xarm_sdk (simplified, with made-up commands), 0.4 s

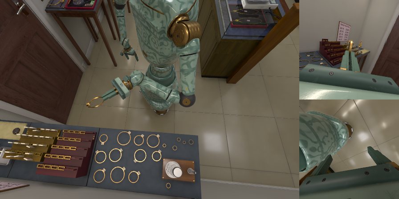R 127 -320 546, -10 23 -97, 48 -84 -25, 110. L 524 199 1024, 100 4 8, 4 -100 0, 5. Base. Camera 472 582 1650, -19 -35 -92, -83 56 -4
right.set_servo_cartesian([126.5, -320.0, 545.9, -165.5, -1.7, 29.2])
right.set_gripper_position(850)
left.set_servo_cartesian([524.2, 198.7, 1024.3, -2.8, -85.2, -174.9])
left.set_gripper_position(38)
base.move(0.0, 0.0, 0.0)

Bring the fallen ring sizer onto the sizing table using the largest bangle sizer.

right.set_servo_cartesian([126.7, -319.9, 545.9, -165.5, -1.7, 29.2])
left.set_servo_cartesian([524.5, 198.8, 1024.3, -2.6, -85.2, -175.1])
left.set_gripper_position(17)
base.move(68.7, -37.7, 9.5)
